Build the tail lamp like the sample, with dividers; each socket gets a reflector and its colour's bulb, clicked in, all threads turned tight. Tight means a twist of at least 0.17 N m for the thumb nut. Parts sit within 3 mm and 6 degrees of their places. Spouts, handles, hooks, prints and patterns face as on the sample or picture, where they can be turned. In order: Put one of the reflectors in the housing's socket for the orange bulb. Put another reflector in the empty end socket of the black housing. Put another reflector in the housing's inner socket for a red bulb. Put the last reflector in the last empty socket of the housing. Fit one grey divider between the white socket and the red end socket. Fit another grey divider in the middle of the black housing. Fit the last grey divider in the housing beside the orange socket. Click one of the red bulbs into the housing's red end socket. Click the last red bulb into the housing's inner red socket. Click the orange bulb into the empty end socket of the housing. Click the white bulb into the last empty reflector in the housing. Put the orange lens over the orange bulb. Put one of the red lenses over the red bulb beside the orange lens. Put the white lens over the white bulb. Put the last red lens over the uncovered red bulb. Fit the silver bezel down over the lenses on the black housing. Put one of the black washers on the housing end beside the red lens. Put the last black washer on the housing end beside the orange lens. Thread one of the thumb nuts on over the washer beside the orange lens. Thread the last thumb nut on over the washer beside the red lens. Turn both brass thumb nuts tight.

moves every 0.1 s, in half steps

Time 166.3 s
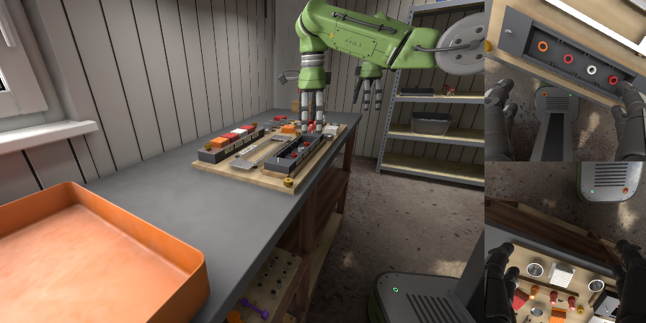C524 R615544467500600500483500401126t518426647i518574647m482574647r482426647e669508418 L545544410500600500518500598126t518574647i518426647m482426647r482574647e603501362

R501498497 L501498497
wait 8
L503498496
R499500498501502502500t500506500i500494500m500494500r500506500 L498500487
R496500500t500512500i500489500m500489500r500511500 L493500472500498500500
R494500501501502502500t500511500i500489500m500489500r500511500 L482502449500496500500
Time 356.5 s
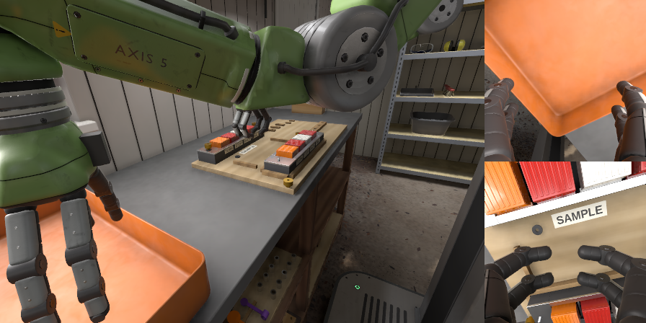C524 R504558426501600500573499569029t519478631i518522631m482522630r482478631e581497421 L453549298500600500462500592126t518574647i518426647m482426647r482574647e525504319

R465514483500422503500
R469522484500432500500
R475536486500460500500
R482548490500486503500
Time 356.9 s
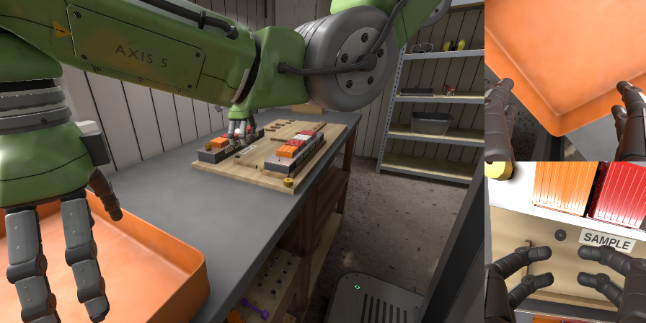C524 R496565422501600500532499595029t519478631i518522631m482522630r482478631e573493420 L453549298500600500462500592126t518574647i518426647m482426647r482574647e525504319

R491544495
R500530500
R504514501
R504504501
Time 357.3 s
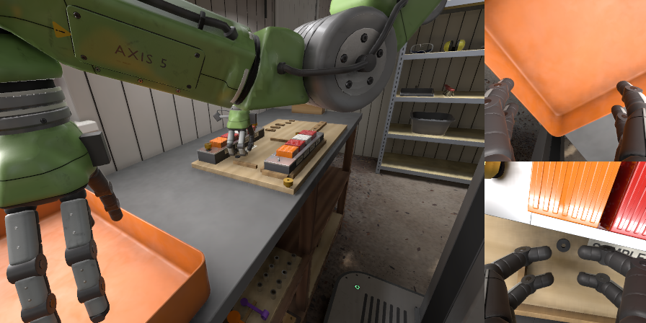C524 R495571422500600500532499595029t519478631i518522631m482522630r482478631e571493420 L453549298500600500462500592126t518574647i518426647m482426647r482574647e525504319

hold
hold
R503506500
R503514497
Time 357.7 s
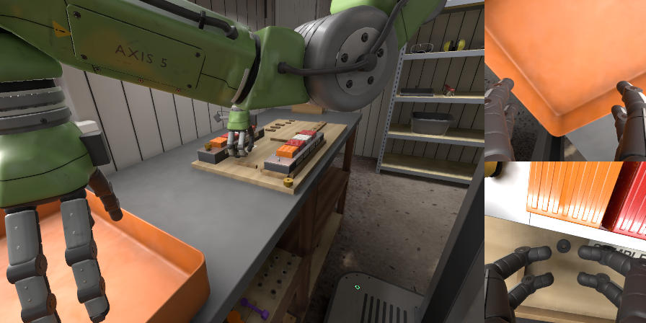C524 R495572422500600500532500595029t519478631i518522631m482522630r482478631e571493420 L453549298500600500462500592126t518574647i518426647m482426647r482574647e525504319

R503516497
R503514500
R504508501
hold
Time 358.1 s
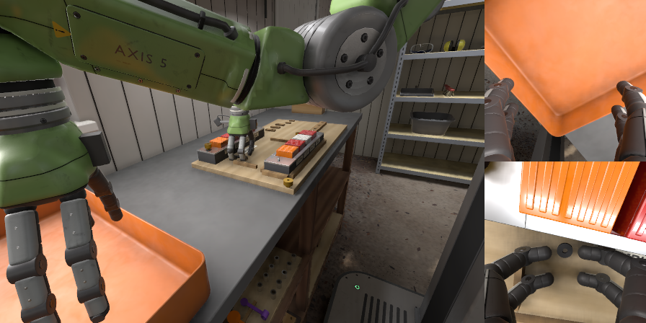C524 R495575421500600500532500595029t519478631i518522631m482522630r482478631e570493419 L453549298500600500462500592126t518574647i518426647m482426647r482574647e525504319

hold
Rt500503500i500497500m500498500r500503500
Rt500505500i500495500m500496500r500505500
Ri500495500m500496500
Rt500504500i500495500m500496500r500505500
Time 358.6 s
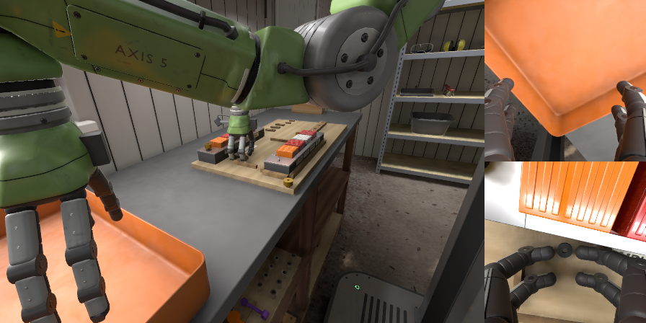C524 R495575421500600500532500595021t519482631i518519631m482519630r482481631e570494419 L453549298500600500462500592126t518574647i518426647m482426647r482574647e525504319

Ri500495500m500496500r500505500
Rt500502500i500495500m500496500r500505500
Rt500503500i500495500m500496501r500505500
Rt500503500i500495500m500496501r500505500
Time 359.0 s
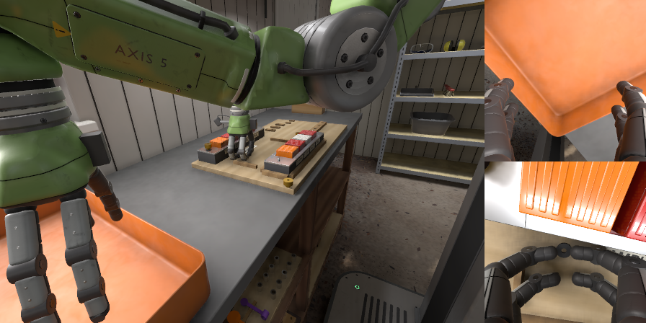C524 R495575421500600500532500595013t519484631i518513631m482515630r482487631e570494419 L453549298500600500462500592126t518574647i518426647m482426647r482574647e525504319

Rt500499500i500500499m500495500r500505500
Ri500500499m500495500r500505500
Rm500495499r500505500
Rm500495500r500505500
